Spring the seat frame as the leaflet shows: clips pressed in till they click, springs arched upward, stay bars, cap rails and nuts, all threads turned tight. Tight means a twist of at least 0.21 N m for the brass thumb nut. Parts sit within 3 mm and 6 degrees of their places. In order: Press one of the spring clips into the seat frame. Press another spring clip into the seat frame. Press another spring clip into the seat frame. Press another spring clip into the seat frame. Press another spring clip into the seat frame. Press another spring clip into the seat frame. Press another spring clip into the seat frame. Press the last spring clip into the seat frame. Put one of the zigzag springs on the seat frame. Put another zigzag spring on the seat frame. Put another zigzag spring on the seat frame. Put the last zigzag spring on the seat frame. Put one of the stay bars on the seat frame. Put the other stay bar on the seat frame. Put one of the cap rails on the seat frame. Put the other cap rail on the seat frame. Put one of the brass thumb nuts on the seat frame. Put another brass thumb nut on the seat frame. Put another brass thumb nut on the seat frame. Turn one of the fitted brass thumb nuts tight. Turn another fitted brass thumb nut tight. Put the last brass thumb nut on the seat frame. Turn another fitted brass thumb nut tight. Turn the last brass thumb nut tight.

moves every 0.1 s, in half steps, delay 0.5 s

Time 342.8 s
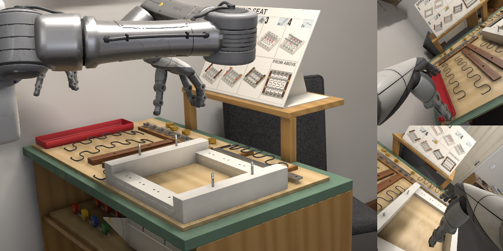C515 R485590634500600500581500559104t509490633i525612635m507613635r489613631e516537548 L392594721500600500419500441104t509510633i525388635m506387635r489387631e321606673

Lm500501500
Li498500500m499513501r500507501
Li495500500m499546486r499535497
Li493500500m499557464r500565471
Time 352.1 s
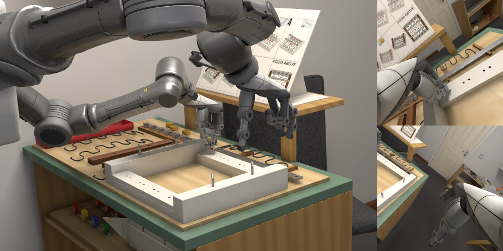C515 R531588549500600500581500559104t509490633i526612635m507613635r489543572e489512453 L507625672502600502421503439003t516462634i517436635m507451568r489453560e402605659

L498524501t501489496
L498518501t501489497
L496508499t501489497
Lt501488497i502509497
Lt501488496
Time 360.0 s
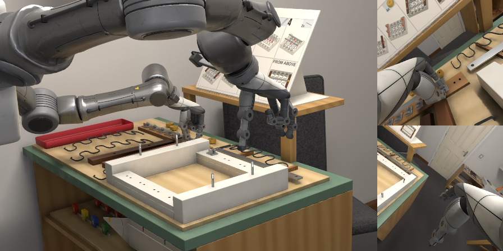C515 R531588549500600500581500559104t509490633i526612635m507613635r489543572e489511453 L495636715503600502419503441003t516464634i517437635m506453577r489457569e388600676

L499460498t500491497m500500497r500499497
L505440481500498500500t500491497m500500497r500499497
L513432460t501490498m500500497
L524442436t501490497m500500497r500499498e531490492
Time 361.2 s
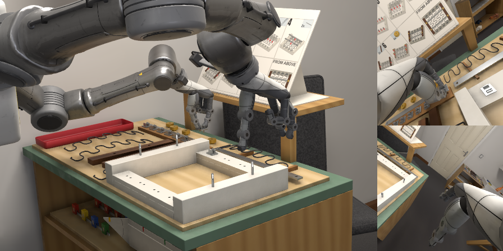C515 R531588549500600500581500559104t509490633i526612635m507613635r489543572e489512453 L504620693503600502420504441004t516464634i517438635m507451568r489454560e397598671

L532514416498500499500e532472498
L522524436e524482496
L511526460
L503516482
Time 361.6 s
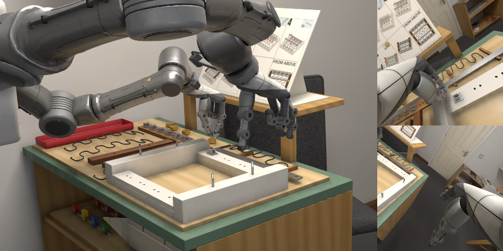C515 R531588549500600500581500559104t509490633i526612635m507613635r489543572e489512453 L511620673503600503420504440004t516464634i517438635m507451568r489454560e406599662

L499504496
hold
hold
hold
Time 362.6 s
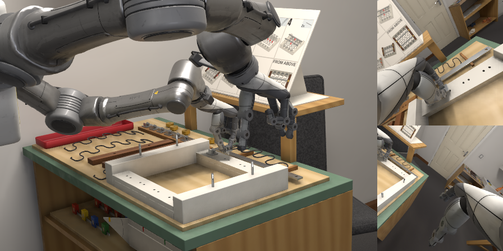C515 R531588549500600500581500559104t509490633i526612635m507613635r489543572e489512453 L517625659503600502420503440004t516464634i517438635m507451568r489454560e411597660

hold
Lt501489497i501510497
hold
hold
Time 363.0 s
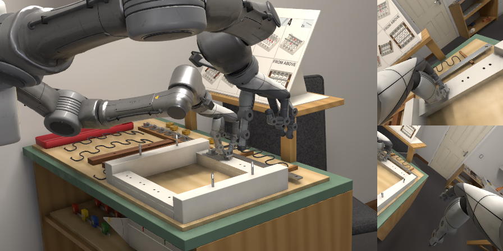C515 R531588549500600500581500559104t509490633i526612635m507613635r489543572e489512453 L517630659503600502420503440004t516464634i518438635m507451568r489454560e410599659

hold
hold
L496496501
hold
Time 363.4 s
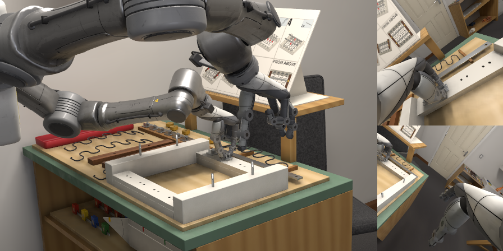C515 R531588549500600500581500559104t509490633i526612635m507613635r489543572e489512453 L517631659503600502420503440003t516464634i517437635m507451568r489454560e409599659

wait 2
L498506501t501487496i502514495
L498516501t502478492i504523490m500501501r500500501
L496520501t503472488i505529486m500500501
L496526501t503471488i504528486
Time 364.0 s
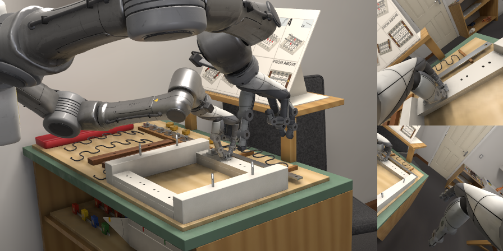C515 R531588549500600500581500559104t509490633i526612635m507613635r489543572e489512453 L517631659503600502420503440003t516463634i517437635m507451568r489454560e409599659

L498530499t503472488r500500499
L496534501t503472488i503529486m500500499
Lt503472488
L495530503t503472488
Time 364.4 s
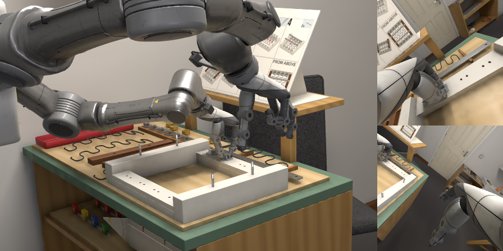C515 R531588548500600500581500559104t509490633i526612635m507613635r489543572e489512453 L517631659503600502420504440002t516463634i521438635m507452568r489454561e409599659

L495520503t503472488
L495510503t503471488
L495500503t503471488
L496492501t503471488i505527487
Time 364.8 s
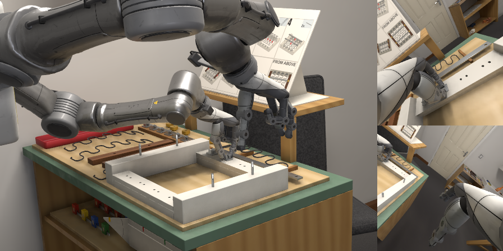C515 R530588548500600500581500559104t509490633i526612635m507613635r489543572e489512453 L517632659504600502420505440002t516463633i518438635m507451568r489454560e409599658

L496492501t503471488
L496492501t503471488
Lt503471488
Lt503471488
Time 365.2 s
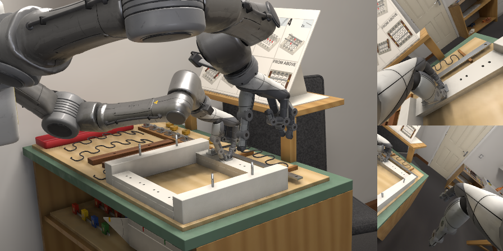C515 R531588549500600500581500559104t509490633i526612635m507613635r489543572e489512453 L517632659503600502420504440002t516464633i518439635m507451568r489454560e409599659

Lt503471488
L496494501t503471488
L496496501t502478492i504522491
Lt500492498i501508498
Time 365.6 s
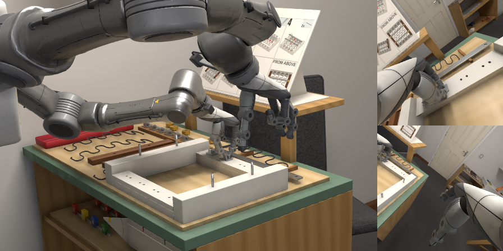C515 R531588549500600500581500559104t509490633i526612635m507613635r489543572e489512453 L517631659503600502420503440002t516464633i517439635m507452568r489454560e409599659

Lt500501500i500500499
Li500500499
Lt500501499i500500499
L498498501t500501500i499500500
Lt500503500i500498500
Lt499506500i499492500m500501503r500501503
Li499491500m500501505r500502506
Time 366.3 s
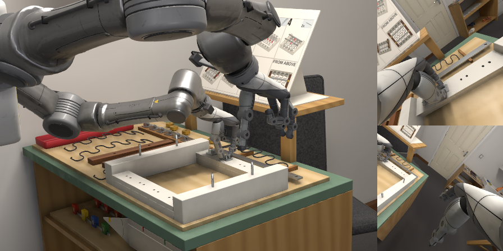C515 R531588549500600500581500559104t509490633i526612635m507613635r489543572e489512453 L517631659503600502420503440005t516465634i517437635m507451568r489454560e409599659

Lt499503500i499494500m500501508r501503507
L496494501m500501507r500502507
L495478505m500499504r500501505e506488510
L489462516m500499504e503482519
L477460545m500500502r500500502
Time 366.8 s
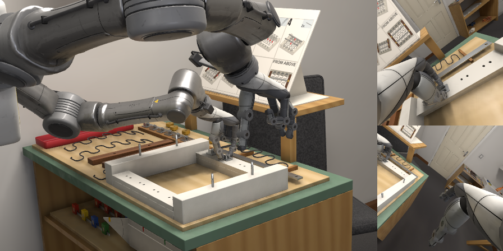C515 R531588549500600500581500559104t509490633i526612635m507613635r489543572e489512453 L517631659503600502420503440011t515469634i517432635m507452569r489454562e409599659

L463468579m500500502
L455480595m500500502
L453486599500502500500
L453490599e456486552
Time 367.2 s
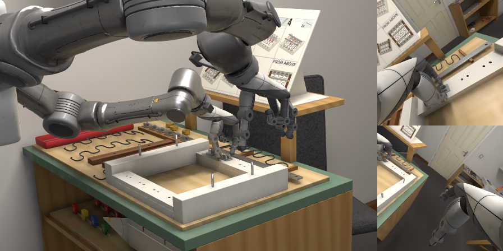C515 R531588549500600500581500559104t509490633i526612635m507613635r489543572e489512453 L517629660503600502420503440015t515471634i516427635m507453576r489457570e409598661

L453492599e455484550
L453492599e456484546
L454496597
L452500599
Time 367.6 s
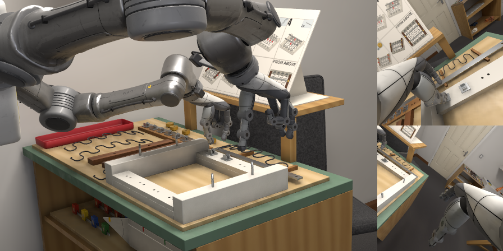C515 R531588549500600500581500559104t509490633i526612635m507613635r489543572e489512453 L510623676503600502420503440015t515471634i516427635m507453579r489457571e401596671

L452506597
L454514597500502500500
L458524590
L469534566
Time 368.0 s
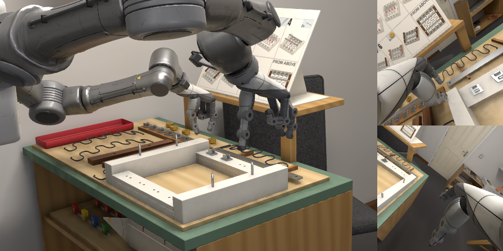C515 R531588549500600500581500559104t509490633i526612635m507613635r489543572e489512453 L500622697503600502420503440015t515471634i516427635m507453580r489457571e391593681

L479538538
L489526516
hold
hold
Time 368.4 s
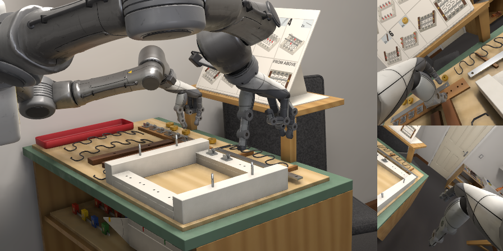C515 R531588549500600500581500559104t509490633i526612635m507613635r489543572e489512453 L491624717502600502419503441015t515471634i516427635m507453580r489457571e382591687

hold
hold
hold
L499498498
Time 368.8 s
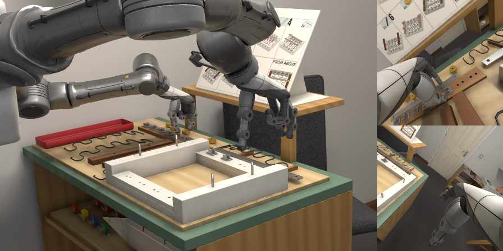C515 R531588549500600500581500559104t509490633i526612635m507613635r489543572e489512453 L488631725502600502419503441015t515471634i516427635m507453580r489457571e380592687

hold
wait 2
L498512501
L499522502
L499528502
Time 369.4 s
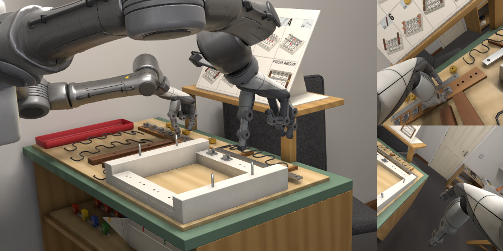C515 R531588549500600500581500559104t509490633i526612635m507613635r489543572e489512453 L488630724503600502419503441015t515471634i516427635m507453580r489457571e380592687

L498524501501500498500
L496516499
hold
hold
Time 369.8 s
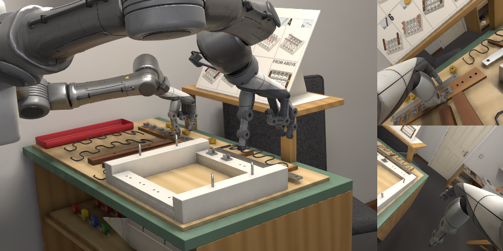C515 R531588549500600500581500559104t509490633i526612635m507613635r489543572e489512453 L488632724502600502419503441015t515471634i516427635m507453580r489457571e381593686

hold
Lt500497500i500504500
hold
Li500504500
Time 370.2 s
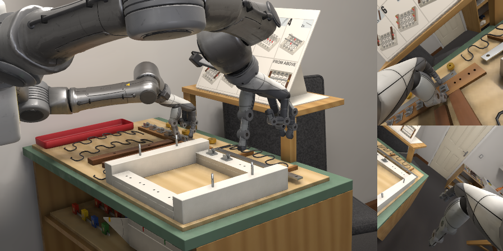C515 R531588549500600500581500559104t509490633i526612635m507613635r489543572e489512453 L488637724503600502419504441015t515471634i516427635m507453580r489457571e380594685

Lt500497500i500504500
Li500504500
Li500504500
Lt500497500i500504500
Li500504500
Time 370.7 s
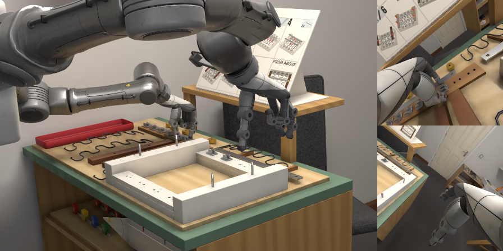C515 R531588549500600500581500559104t509490633i526612635m507613635r489543572e489512453 L488637724503600502419504441011t515469634i516431635m507453580r489457571e380594685

Lt500497501i500499500
Lt499500500i501502499
Lt500496499i501506498m500500499r500499499
L498500501t500495498i501508498m500500496r500500497
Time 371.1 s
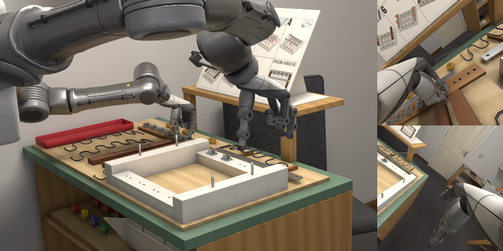C515 R531588549500600500581500559104t509490633i526612635m507613635r489543572e489512453 L488637724503600502419504441007t516467634i517435635m507453580r489457571e380594685

Lt500493498i501509498
Lt500492498i501509498m500500497r500500497
Lt501490497i502510497m500500497r500500497
Lt501489497i502511496m500500497r500500497
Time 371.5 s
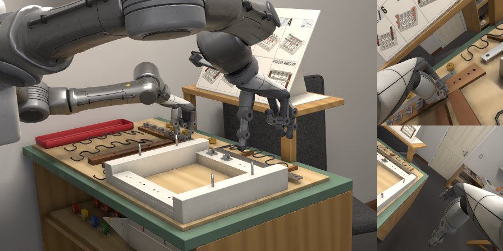C515 R531588549500600500581500559104t509490633i526612635m507613635r489543572e489512453 L488636724503600502419504441005t516465634i517436635m507453580r489457571e380594685

L496496499t501489497m500500497r500500497
L498478499t501489497m500500497r500499497e502486509
L499456496
L509438476t501489497m500500497r500499497
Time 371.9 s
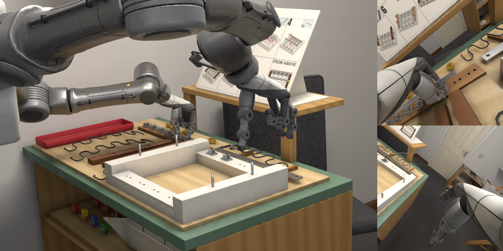C515 R531588549500600500581500559104t509490633i526612635m507613635r489543572e489512453 L488637725503600502419504441003t516465634i517438636m507452576r489457567e381594685

L520432452
L535444429t501489497m500500497r500499498
L540464416
L542478408
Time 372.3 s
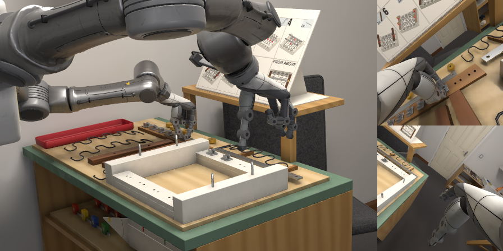C515 R531588549500600500581500559104t509490633i526612635m507613635r489543572e489511453 L488633724503600502419504441003t516464634i518438635m507452572r489456563e380592686

L543484406500498500500t501489497m500499499r500498499
L544490404
L544494404e554504463
L543496406e554500463
